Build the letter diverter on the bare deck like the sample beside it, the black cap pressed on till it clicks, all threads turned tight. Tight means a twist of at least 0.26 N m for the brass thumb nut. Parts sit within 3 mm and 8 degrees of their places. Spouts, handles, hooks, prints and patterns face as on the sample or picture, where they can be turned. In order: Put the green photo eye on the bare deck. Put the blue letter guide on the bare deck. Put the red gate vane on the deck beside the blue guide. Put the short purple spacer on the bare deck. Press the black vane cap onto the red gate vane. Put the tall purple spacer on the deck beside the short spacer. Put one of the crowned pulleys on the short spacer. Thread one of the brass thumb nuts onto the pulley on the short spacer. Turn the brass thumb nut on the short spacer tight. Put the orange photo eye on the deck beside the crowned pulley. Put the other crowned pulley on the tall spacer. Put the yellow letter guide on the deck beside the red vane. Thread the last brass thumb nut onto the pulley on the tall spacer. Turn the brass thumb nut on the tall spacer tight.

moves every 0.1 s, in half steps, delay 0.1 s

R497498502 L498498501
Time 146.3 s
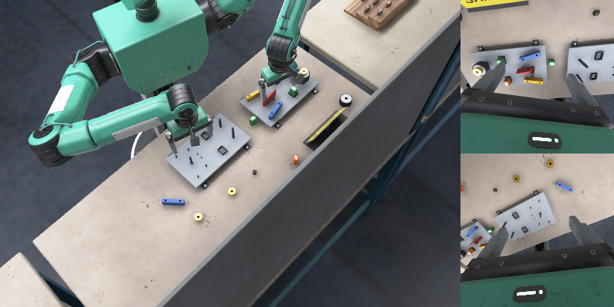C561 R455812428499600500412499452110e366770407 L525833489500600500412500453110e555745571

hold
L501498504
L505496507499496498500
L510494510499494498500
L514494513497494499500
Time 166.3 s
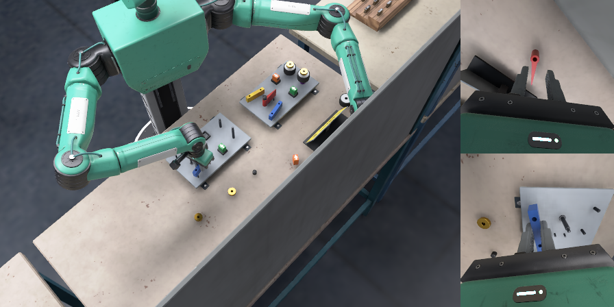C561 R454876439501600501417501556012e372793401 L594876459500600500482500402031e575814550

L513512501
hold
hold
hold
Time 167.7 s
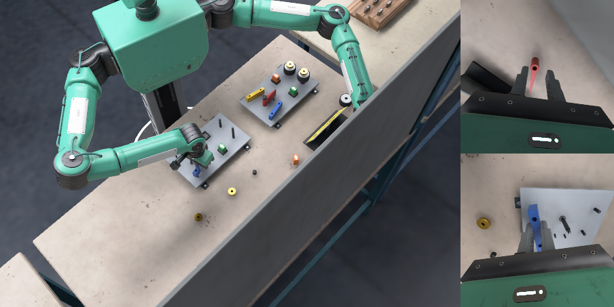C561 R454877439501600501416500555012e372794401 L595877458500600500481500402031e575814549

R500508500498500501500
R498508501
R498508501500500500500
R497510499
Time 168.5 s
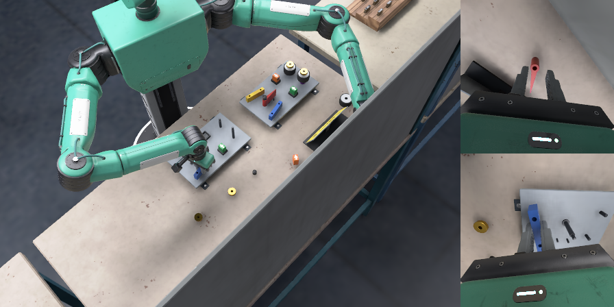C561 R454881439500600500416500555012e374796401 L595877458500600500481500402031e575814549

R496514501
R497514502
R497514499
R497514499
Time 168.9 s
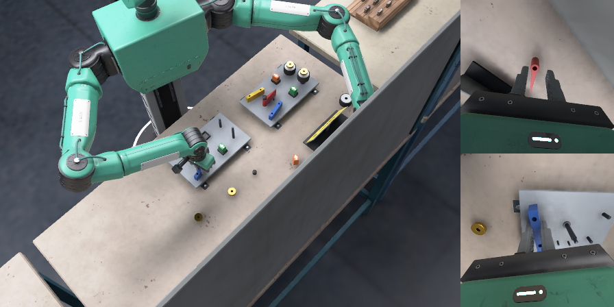C561 R454882439500600501416500555012e374797401 L595877458500600500481500402031e575814549

R497518499
hold
hold
R497510499 L499520503
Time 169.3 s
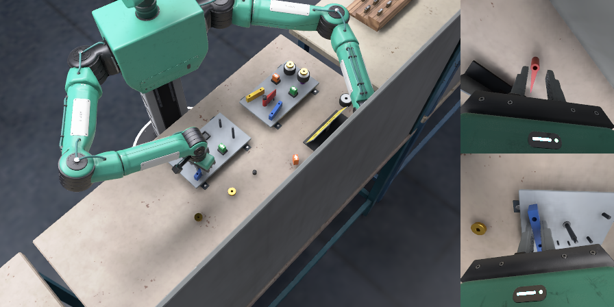C561 R454882439500600501416500555012e374797401 L595877458500600500481500402031e575814549

R496502501500500500510 L500540507
R496500501 L500542507501498502500
L498534504
L496516501
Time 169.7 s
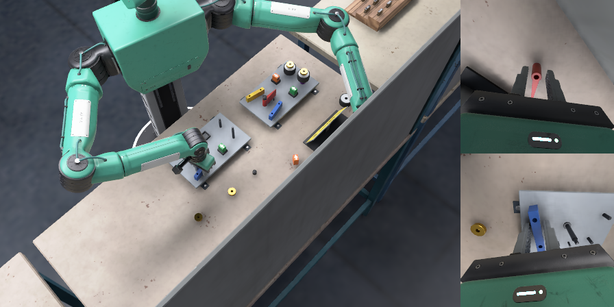C561 R454883439500600501416500555022e374797401 L595887459499600501482501402031e574818549

hold
R498498501
L498498501499500498481
hold
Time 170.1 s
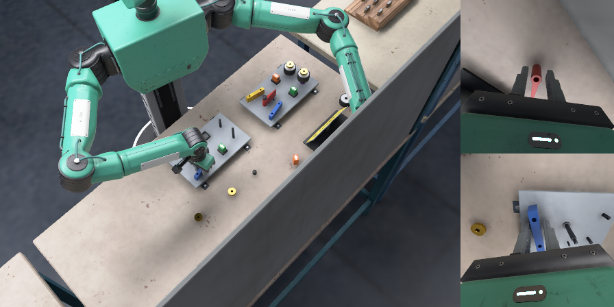C561 R454883439500600501416500555022e374797401 L595887459500600500482500402017e574818549

hold
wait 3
R497476499 L497472502
R497452495500500500513 L494444502500502500500
R497440475497498499500e485462503 L478424500500504500500
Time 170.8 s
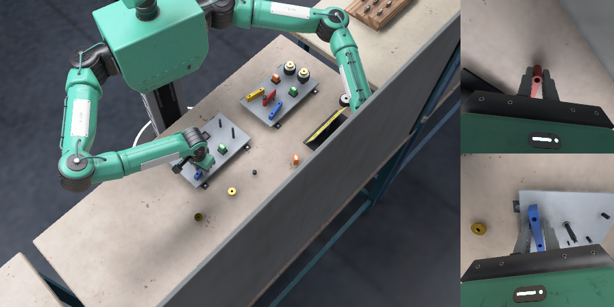C561 R454878438500600501416500555026e373795401 L595881459500600500482500402017e575816550

R501444448496494501500e480464502 L460422499500510500500
R501466421494492502500e482478503 L439434496500524500500
R502490404492492503500 L419450495500536500500e501484494
R503502398491490504500 L406462495501542502500e500484490
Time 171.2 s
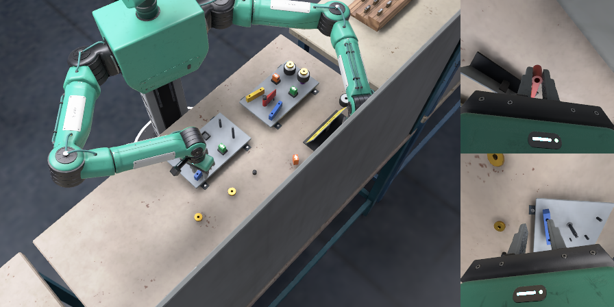C561 R455870422499600496413501550035e369789402 L582867459500600500465500406017e575812551

R503504398491490504500 L399466495501542502500
R502506401491492504500 L396470494500542500500
R502504401492492503500 L395468492500542500500
R503504398491490501500 L393470494500544500500
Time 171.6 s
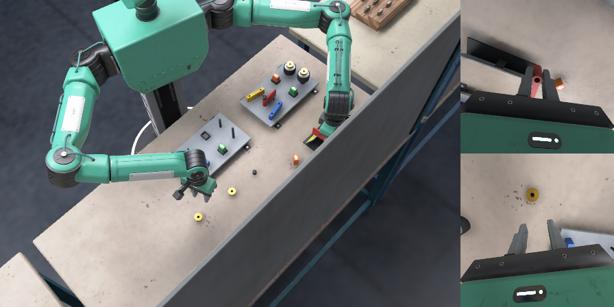C561 R456872400496599491410501544035e368790401 L560861457500600500437500422017e575810549

R504504397490490502500 L393476494501544502500
R503506398491490504500 L393482494501542502500e493494454
R504506400491490504500 L393486494500542500500e491496452
R504504400490490502500 L391490493500544500500e488500445
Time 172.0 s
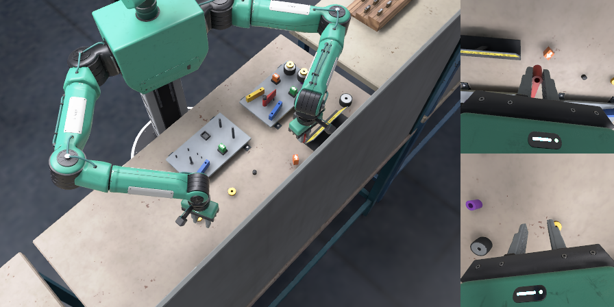C561 R457873380494599485407500538035e371792401 L540857455500600500417500444017e574809540

R504504400490490502500 L392496495500544500500e485502440
R504506400490490502500 L393498494500544500500e482502435
R505504402490492502500 L392498492501544502500
R504506412492492503500 L393498494501542502500
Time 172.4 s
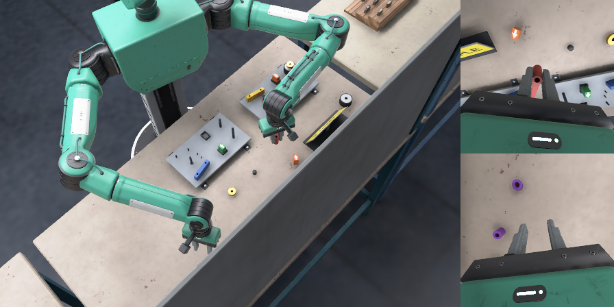C561 R458875354493597477405500530035e378796401 L513856453500600501402500479017e570809526

R504506424492490503500 L393498494498542501500
R502514447493494500500 L395502495498544501500
R502516467 L392502495500544500500
R503512486 L391504493500544500500e451504419
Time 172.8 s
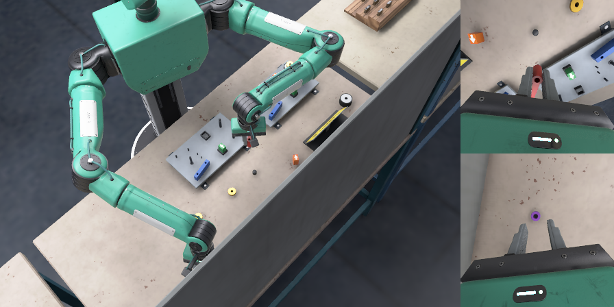C561 R459877342493596474403500526035e384801402 L493857452500600500400500508017e561810509

L393506494500544500500e445502421
R498498501 L395506495500542500500e438502421
L395506495500542500500
L398506493498544501500
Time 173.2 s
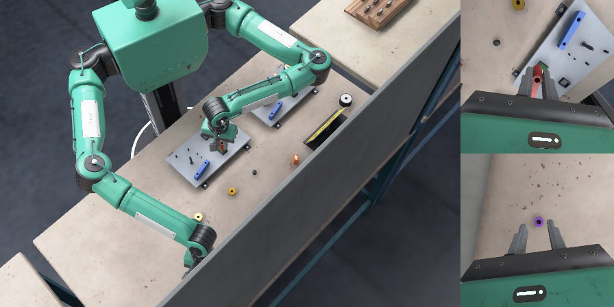C561 R459879341493596473403501526035e385801402 L466858450501600500410501544017e548811491

R499496503 L401506494498544501500
L420506497500536500500
L441508499500528500500
L460516501499518503500
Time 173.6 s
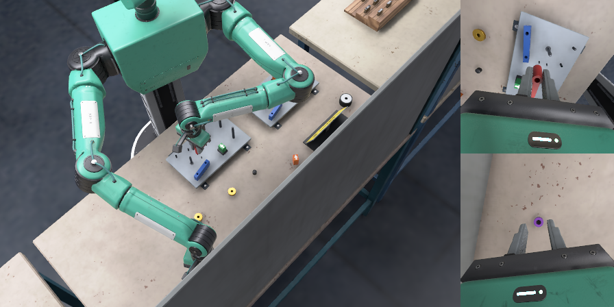C561 R459878341494596473403501526035e385801402 L448860448501600500426501567017e535812479

L474520501
L488514501500500500500
hold
hold
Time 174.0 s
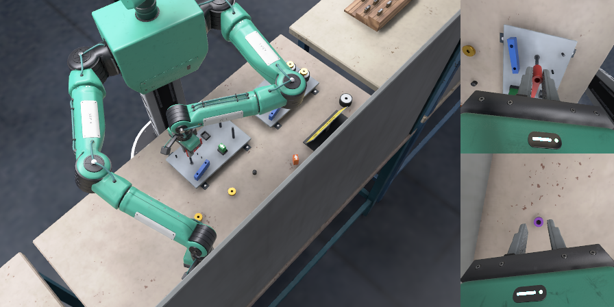C561 R459878341494596473403501526035e385801402 L445864448500600500428500569017e532814478

hold
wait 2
R502496503 L503498505
L505498504
hold
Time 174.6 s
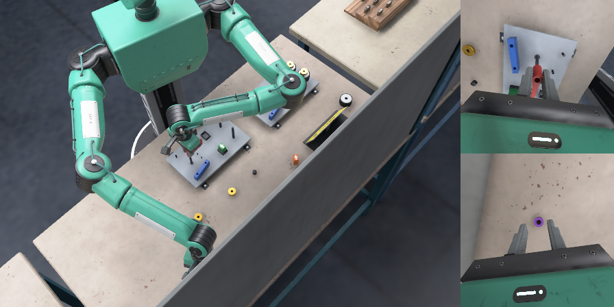C561 R459878341494596473403501526035e385801402 L445864448500600500428500569017e532814478

R501496504
hold
hold
R499498503 L499502503
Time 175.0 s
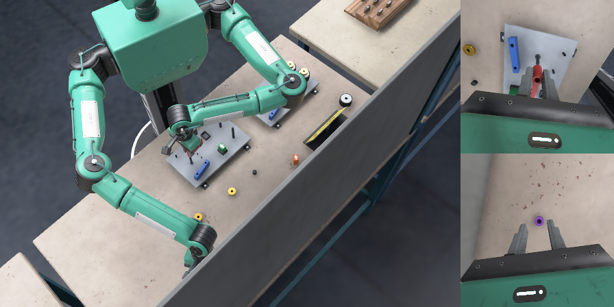C561 R459878341494596473403501526035e385801402 L445864448500600500428500569017e532814478

L498506501
L498510501
L499510503
L499510503
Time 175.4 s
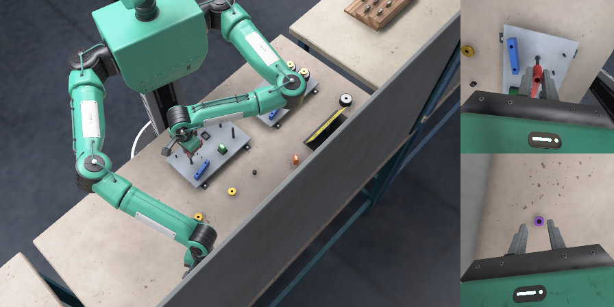C561 R459878341494596473403501526035e385801402 L445866448501600500428500569017e532815478

L499508503
L499508503
L499510503
L501510502
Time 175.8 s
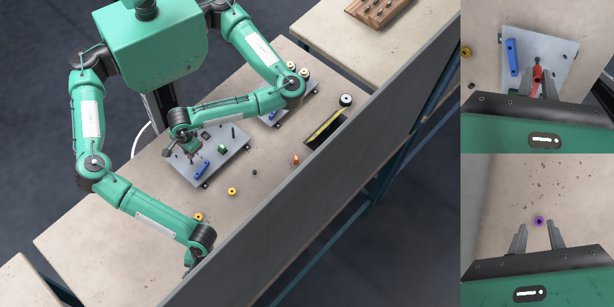C561 R459878341494596473403501526035e385801402 L445868448500600500428500569017e532816478

L501508502
L499508503
L499508503
L501508502
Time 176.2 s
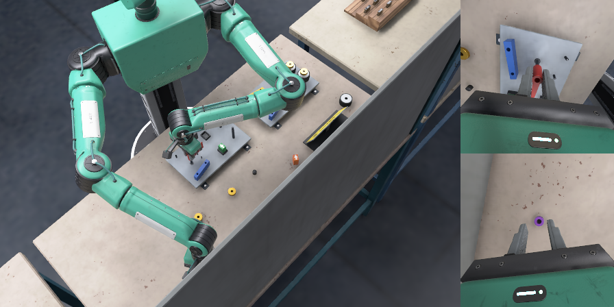C561 R459878341494596473403501526035e385801402 L445870448500600500428500569017e532818478

L501508502
L499510503
L499510503
L499508503
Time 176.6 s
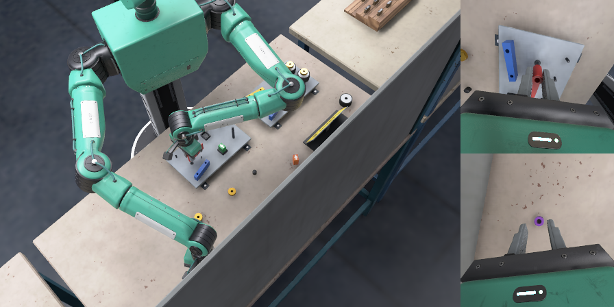C561 R459878341494596473403501526035e385801402 L445873448501600500428500569017e532819479

L499508503
L499510503
L501508502
L501508502
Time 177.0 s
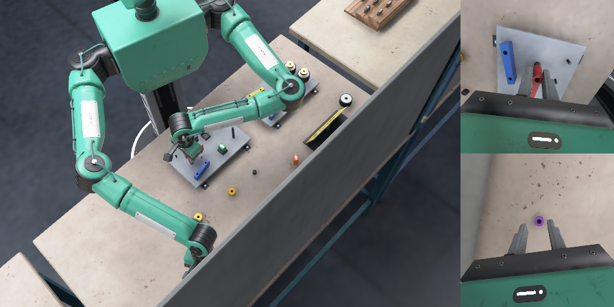C561 R459878341494596473403501526035e385801402 L445875448501600500428500569017e532820479

L499508503
L499508503
L499508503
L502510503
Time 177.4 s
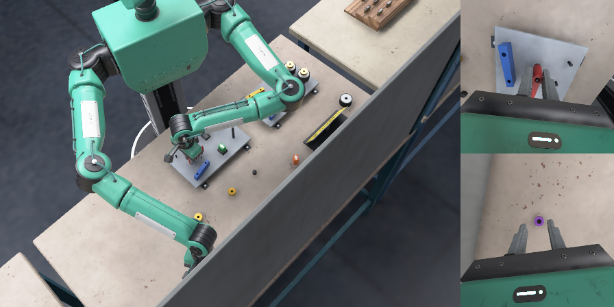C561 R459878341494596473403501526035e385801402 L445877448500600500428500569017e532822479

L502510503
L499506503
hold
hold
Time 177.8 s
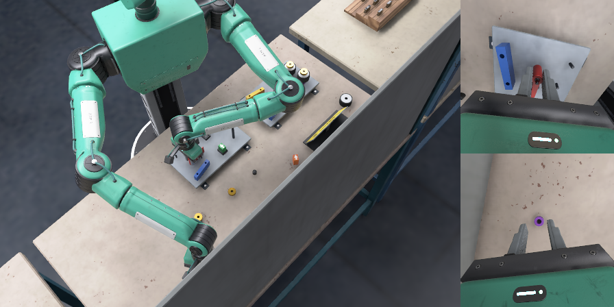C561 R459878341494596473403501526035e385801402 L445879448501600500428500569017e532823479

R499514503 L501498502500500500510
R497532502499500503500
R497542502
R499544503
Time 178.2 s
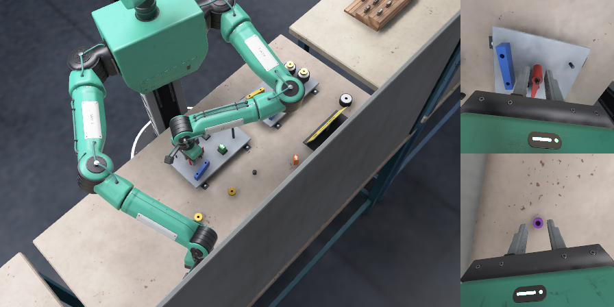C561 R459886341492596473403500526035e386804403 L445879448501600500428500569027e532823479

R499536503
R499526503
hold
R499502503
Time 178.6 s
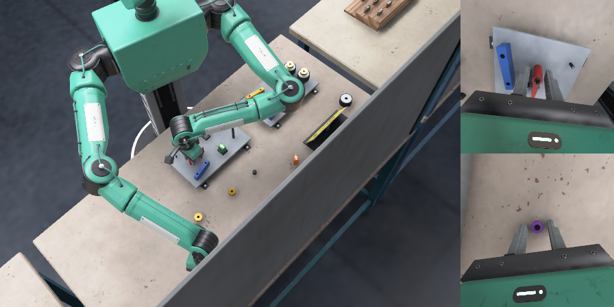C561 R459891341492596473403500526035e387808403 L445879448501600500428500569027e532823479

R499498503500500500481
hold
hold
hold
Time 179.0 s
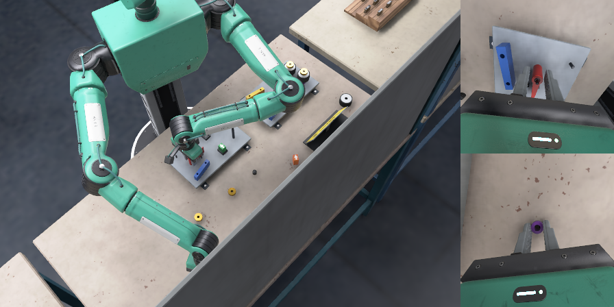C561 R459891341492596473403500526021e387808403 L445879448501600500428500569027e532823479

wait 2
R499472506 L499474503
R499450516500498500500 L504448502
R502444542500492500500 L518432505500496500500
R507452573500486500500 L536428507500486500503
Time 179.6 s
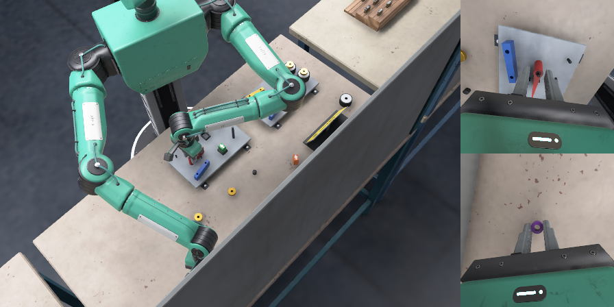C561 R459883345493596473403500523021e383803402 L447870448501600500427500568027e533818479

R508464592500482500500 L559444508500468500500
R509478604500478500500 L579464509500452500500
R511486607501478502500 L594478510500444500500
R510486605503478501500 L601486508500442500500
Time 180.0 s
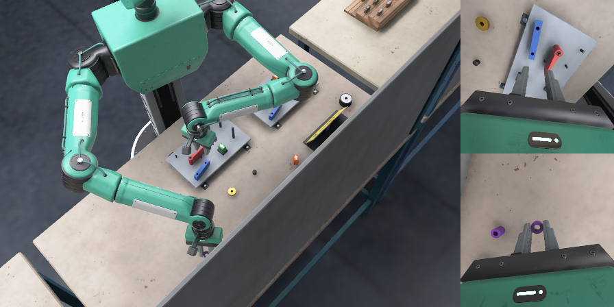C561 R461877369498596472400500506021e375796401 L466860449500600500407500536030e546814489

R508486606503478501500 L602490510500444500500e568492574
R507486605501480502500 L602488510500444500500e562488576
R508488606500480500500 L602486510500444500500
R509488608502478499500 L603488509500444500500
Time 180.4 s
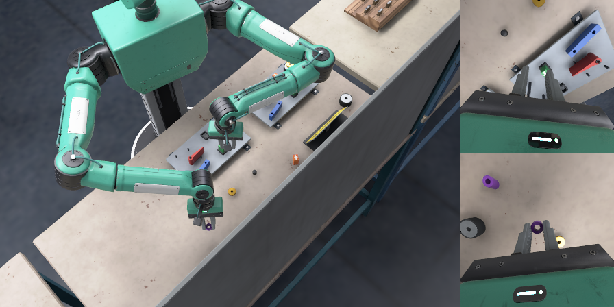C561 R463875388502596472400500492021e373792401 L486858451499600500400499499030e560812506

R508488606503478501500e512482504 L603490509499442498500
R507486605501478502500e521480505 L602488510501442497500
R507486605500480500500 L600488511502444499500
R507486605500478500500 L598488508500444500500
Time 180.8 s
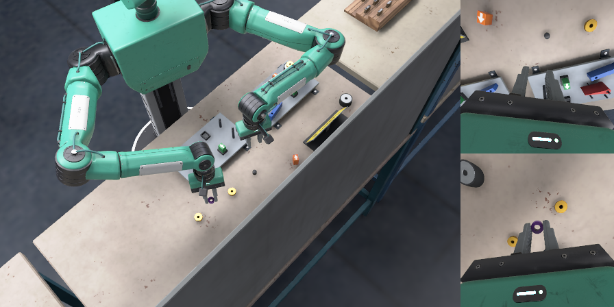C561 R465872414507596473404500474021e376788402 L512856453500600500413500451030e568811523

R507488605501478502500 L579492506499448498500e520494554
R507488605503480501500 L559498505499456498500e511490534
R507488605502480499500 L542506505500474500500e508498526
R505488601500478500500 L529512504
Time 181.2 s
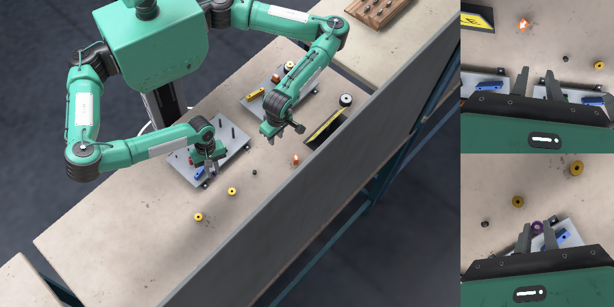C561 R467869437511596475409500458021e385786404 L524856454499600500429500430030e572810533

R506484603500478500500 L516508501
R505486606503478501500
R504486604503480501500 L498498501
R504488604500480500500
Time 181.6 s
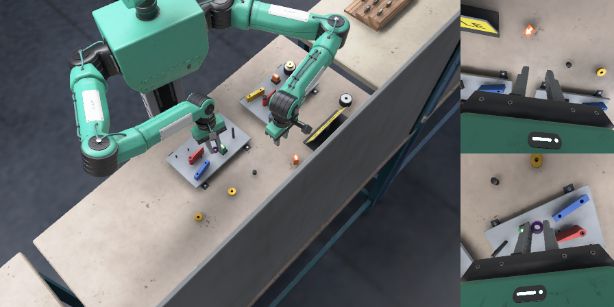C561 R468866460515596478417500444021e397784408 L526857454500600500428500430030e572810534

R506488603500478500500
R506488603502478499500
R503492593502480499500
R502496577500482500500e556496532
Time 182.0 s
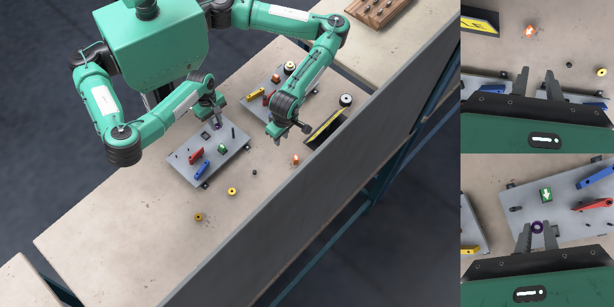C561 R470864479518596480426500433021e413783415 L526857454500600500428500430030e572810534

R500506553500488500500e542502525
R501514533e526510513
R499512516
hold
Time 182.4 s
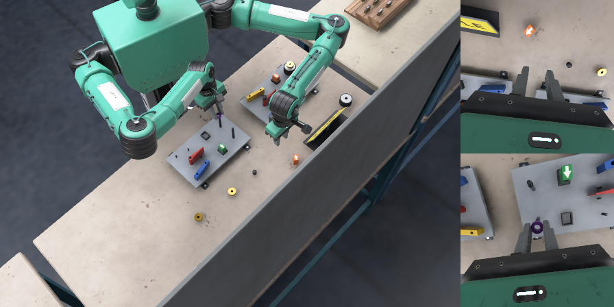C561 R471866487519596481429500429021e420784419 L526857454500600500428500430030e572811534

hold
hold
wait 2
R496500498 L494498499
L493498500
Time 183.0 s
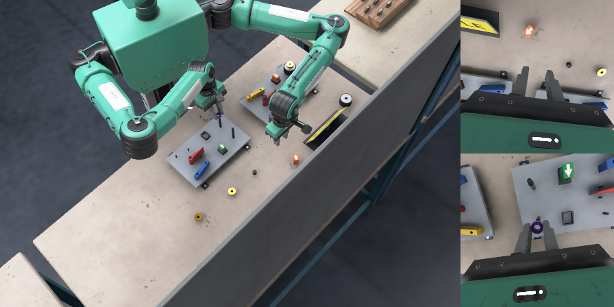C561 R471866487519596481429500429021e420784419 L526857454500600500428500430030e572811534

hold
hold
hold
R498500501 L497498499
R500504500
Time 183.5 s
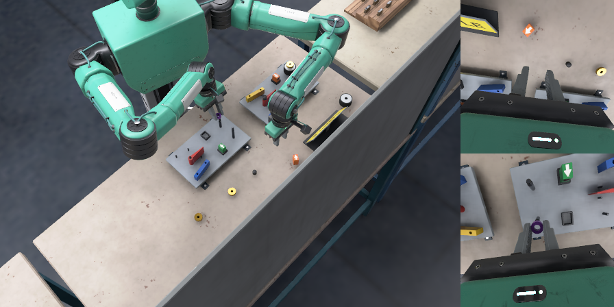C561 R471867487519596481429500429021e420784419 L526857454500600500428500430030e572811533

R502506499
R502508499
R500508500
R497508499
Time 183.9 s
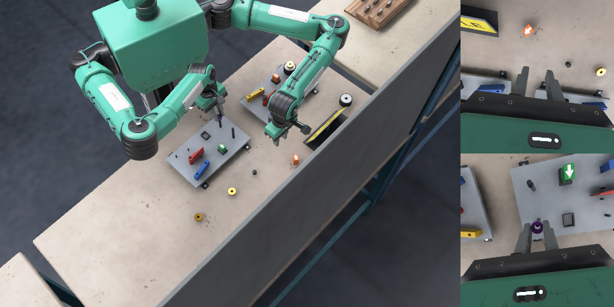C561 R471869486519596481429500429021e421785419 L526857454500600500428500430030e572811533

R496510501
R496510501
R498510501
R498510501
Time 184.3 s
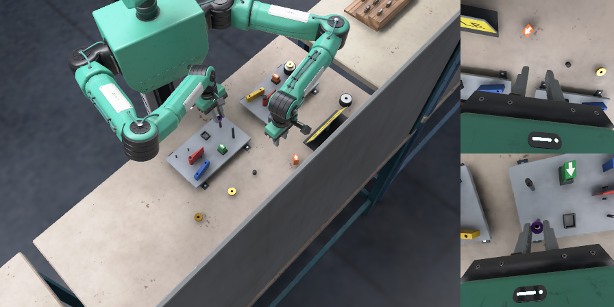C561 R471871486519596481429500429021e421787419 L525857454500600500428500430030e572811533

R497508502
R496508501
R497510499
R498510501
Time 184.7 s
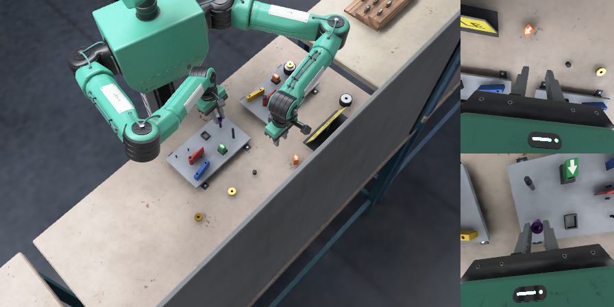C561 R471873486520596481429500429021e422788419 L525857454500600500428500430030e572811533

R498498501
hold
hold
R496498501
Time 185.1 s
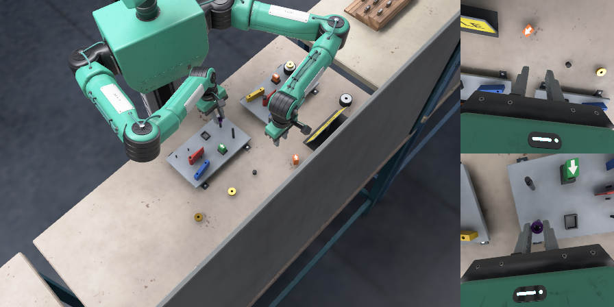C561 R471873486519596481429500429021e422788419 L526857454500600500428500430030e572811533

hold
hold
hold
R498502501501500502500
R498504501
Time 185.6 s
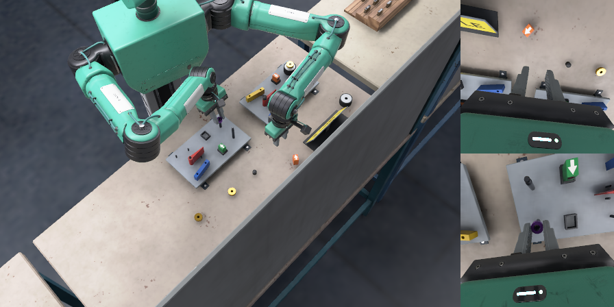C561 R471873486518597482429500429021e421788419 L525857454500600500428500430030e572811533

R498508501
R498514501
R498498501
hold
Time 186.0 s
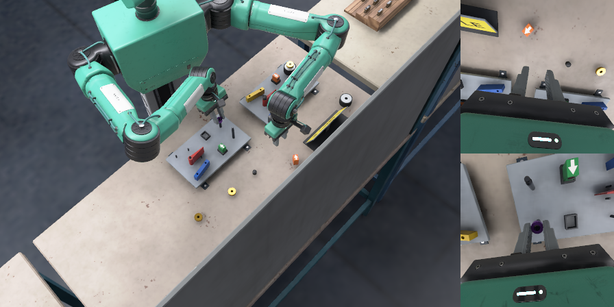C561 R471873486518597482429500429021e422788419 L526858454500600500428500430030e572811533

hold
hold
R496498501
hold
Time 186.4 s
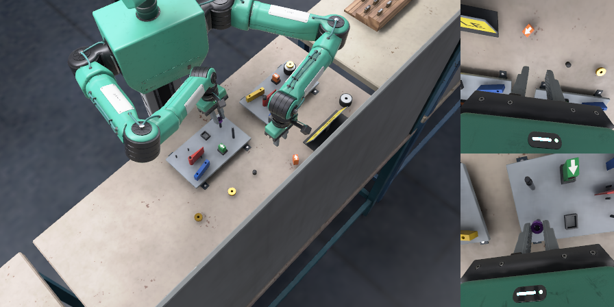C561 R471873486518597482429500429020e421788419 L525857454500600500428500430030e572811533

hold
R498502501
R497504502
R497504502
R497504502
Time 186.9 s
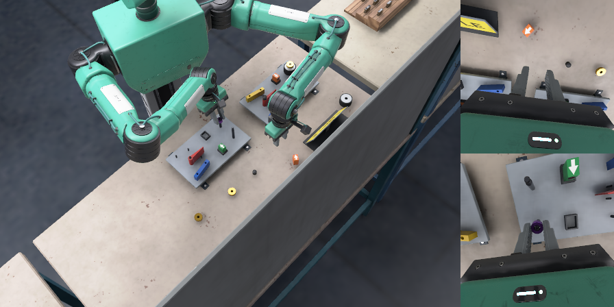C561 R471873486518597482429500429020e422789419 L526857454500600500428500430030e572811533

R497506502
hold
R497504502
hold
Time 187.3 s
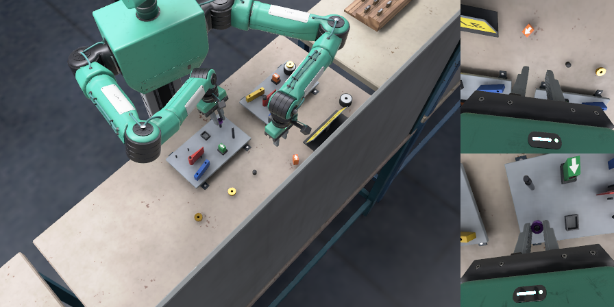C561 R471874486518597482429500429020e422789419 L526857454500600500428500430030e572811533

R497502502
hold
R497502502
R497502502
